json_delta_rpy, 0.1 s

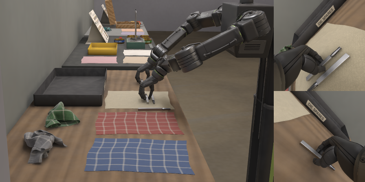R 500 -371 14, 1 0 -100, 100 2 1, 20, tips 13 22 104, 18 55 105, 3 56 105, -11 54 102, -23 57 92. L 498 -59 15, 0 0 -100, -100 8 0, 10, tips 13 -26 105, 18 -49 106, 4 -48 105, -10 -47 102, -23 -43 92. Base. Camera 617 1782 570, -4 -96 -27, -100 3 1

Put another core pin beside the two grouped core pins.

{"right": {"rotation": {"roll": 0.0, "pitch": 0.3, "yaw": 0.0}, "grip": 0.17, "thumb": {"thumb_x": 0.1, "thumb_y": 1.8, "thumb_z": 1.0}, "index": {"index_x": 0.0, "index_y": -1.8, "index_z": 0.2}, "middle": {"middle_x": 0.0, "middle_y": -2.5, "middle_z": 0.1}, "ring": {"ring_x": 0.0, "ring_y": -1.9, "ring_z": 0.0}, "little": {"little_x": -0.1, "little_y": -1.5, "little_z": 0.0}}, "left": {"grip": 0.17, "thumb": {"thumb_x": 0.0, "thumb_y": 3.0, "thumb_z": -0.4}, "index": {"index_x": 0.1, "index_y": -5.2, "index_z": -0.2}, "middle": {"middle_x": 0.0, "middle_y": -3.5, "middle_z": 0.0}, "ring": {"ring_x": 0.0, "ring_y": -4.3, "ring_z": 0.0}, "little": {"little_x": 0.0, "little_y": -4.2, "little_z": 0.0}}}
